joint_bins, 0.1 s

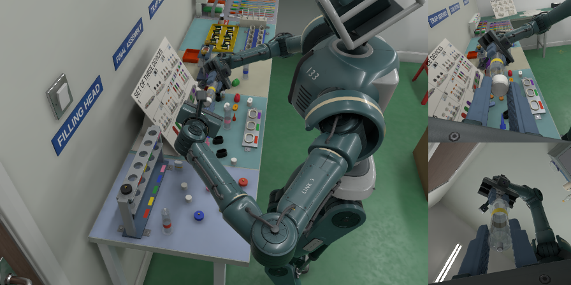R joints 33 52 -47 110 -19 47 25, 400 -67 318, 0 98 21, -51 18 -84, 25. L joints 66 64 -67 117 148 -44 -89, 395 80 358, -2 -98 -21, -94 9 -34, 20. Torso joints 451. Base. Camera 243 897 991, 11 -72 -69, -99 -16 0

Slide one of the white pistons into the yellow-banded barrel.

128 128 128 128 128 128 128 39 129 123 124 129 121 135 134 25 128 128 128 128
